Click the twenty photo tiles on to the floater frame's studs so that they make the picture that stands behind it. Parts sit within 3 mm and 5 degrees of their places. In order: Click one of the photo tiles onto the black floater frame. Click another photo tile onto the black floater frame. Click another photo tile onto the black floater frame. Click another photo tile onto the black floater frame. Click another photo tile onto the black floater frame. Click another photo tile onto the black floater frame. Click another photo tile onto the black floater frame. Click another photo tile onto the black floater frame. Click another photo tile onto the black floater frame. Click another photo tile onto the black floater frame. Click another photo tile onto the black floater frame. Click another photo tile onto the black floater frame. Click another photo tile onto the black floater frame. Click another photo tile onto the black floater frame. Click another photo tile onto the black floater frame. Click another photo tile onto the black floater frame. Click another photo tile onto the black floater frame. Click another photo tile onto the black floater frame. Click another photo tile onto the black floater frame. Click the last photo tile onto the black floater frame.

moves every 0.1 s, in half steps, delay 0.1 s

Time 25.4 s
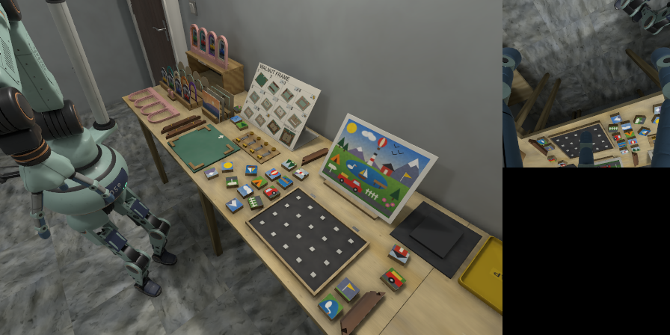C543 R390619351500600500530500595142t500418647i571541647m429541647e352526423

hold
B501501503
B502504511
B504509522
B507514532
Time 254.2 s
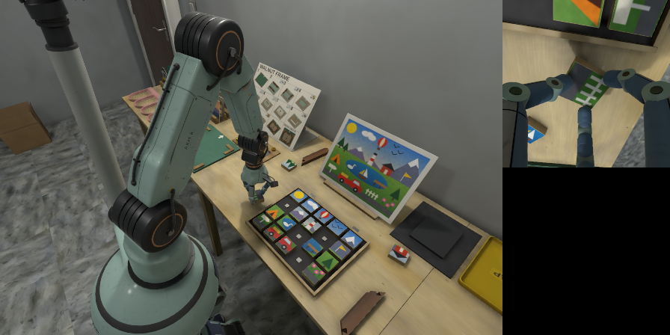C543 R497685413500600500404500472043t500474646i528514647m472514647e479543384

hold
R506498490500514500500
R512496480500530500500
R521492466500544500500
R525490457500556500500
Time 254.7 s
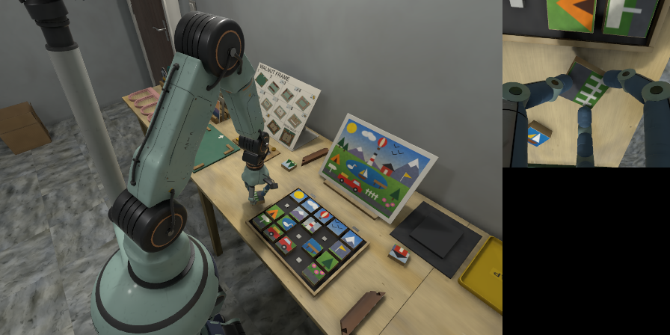C543 R498685410500600500401500483043t500474646i528514647m472514647e479543382

R531490447500568500500
R534490444500576500500
R533492442500578500500
R534494441498578501500
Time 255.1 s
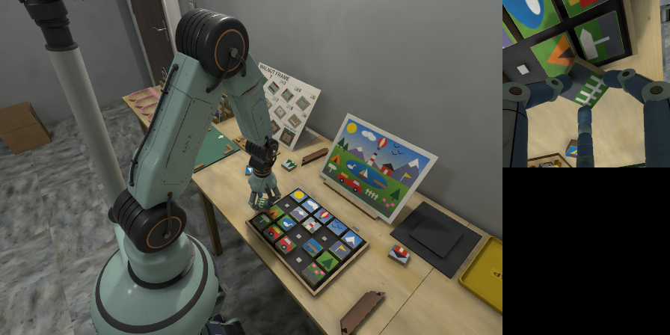C543 R504683400500600501405500531043t500474646i528514647m472514647e482540375

R534496444498576501500
R534498441500578500500
R534500441500576500500
R534500441498576501500
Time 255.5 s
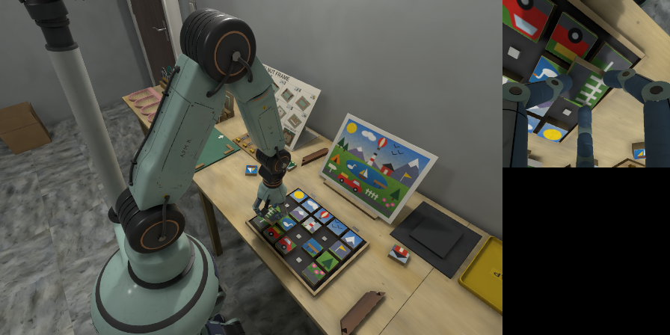C543 R511682387500600501439499579043t500474646i528514647m472514647e485539368

R533502442497576499500
R533502442499576498500
R533504442500578500500
R534506441500578500500
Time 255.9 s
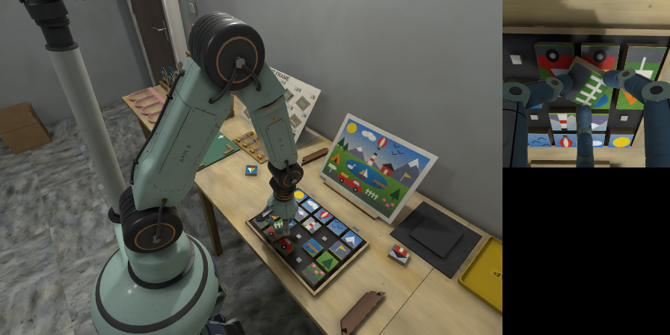C543 R518682374500600500493500600043t500474646i528514647m472514647e489539362

R534510441500578500500
R534512444500576500500
R530512450497568499500
R526512455497560499500
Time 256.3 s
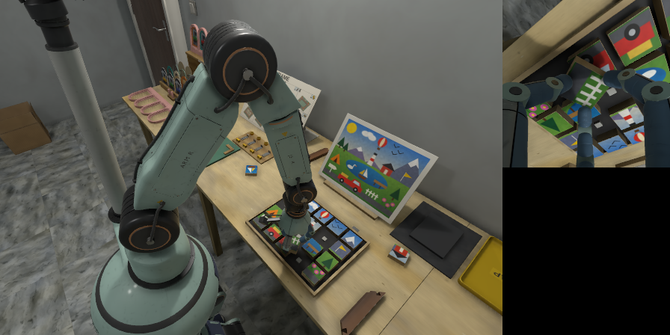C543 R526684362500600501550499587043t500474646i528514647m472514647e494541355

R521510466500546500500
R513508477500530500500
R506504486499516498500
R503502494499508498500
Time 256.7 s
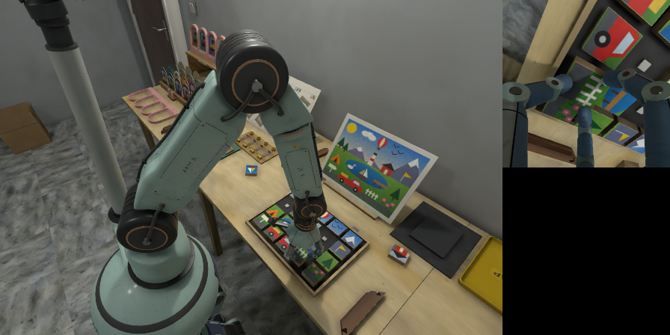C543 R530686354500600500577500564043t500474646i528514647m472514647e498543352

R501500497500504500500
hold
hold
hold
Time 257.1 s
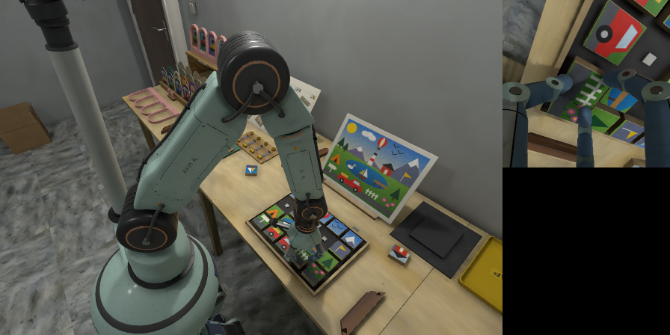C543 R531687353500600500580500560043t500474646i528514647m472514647e499543351

R500506504
R501512506
R500512504
R501508502
R500508500
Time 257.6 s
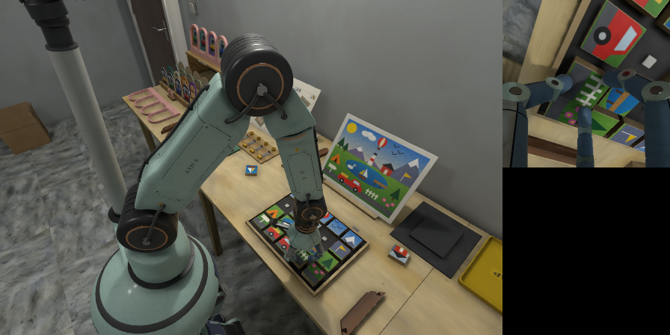C543 R531689354500600500580500560043t500474646i528514647m472514647e500545352

R500510500
R500512500
R500512500
R500516500
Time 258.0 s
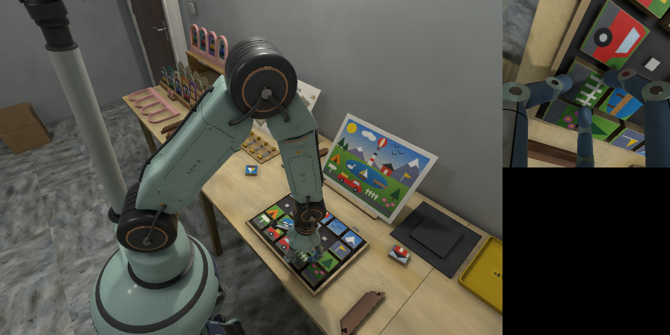C543 R531691354500600500580500560043t500474646i528514647m472514647e502546352

R500518500
R500522500
R500526500
R501526502
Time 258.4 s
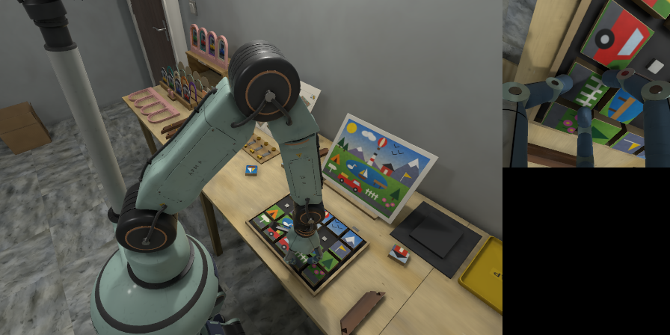C543 R530692354500600500580500560042t500475645i527512646m471514646e503547352

hold
R501516502
R501506502
R501500502
